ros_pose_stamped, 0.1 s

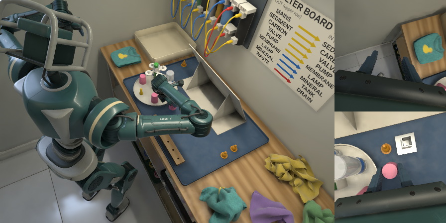R 450 -231 926, 38 -18 -91, -41 -91 0, 35. L 398 391 1091, 35 24 -91, 57 -82 0, 59. Base. Camera -227 -614 1877, 51 31 -80, 58 -81 6
right_pose: {position: {x: 0.4503, y: -0.2305, z: 0.9258}, orientation: {x: 0.955, y: -0.207, z: 0.209, w: 0.047}}
right_gripper: {position: 0.0348}
left_pose: {position: {x: 0.3981, y: 0.3906, z: 1.0908}, orientation: {x: -0.931, y: -0.293, z: -0.206, w: 0.065}}
left_gripper: {position: 0.0587}
base: {forward: 0.0000, left: 0.0000, turn_left: 0.000}

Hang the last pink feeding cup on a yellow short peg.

right_pose: {position: {x: 0.4337, y: -0.2075, z: 0.9658}, orientation: {x: 0.961, y: -0.174, z: 0.211, w: 0.039}}
right_gripper: {position: 0.0250}
left_pose: {position: {x: 0.3980, y: 0.3908, z: 1.0908}, orientation: {x: -0.931, y: -0.293, z: -0.206, w: 0.065}}
left_gripper: {position: 0.0592}
base: {forward: 0.0001, left: 0.0000, turn_left: 0.000}
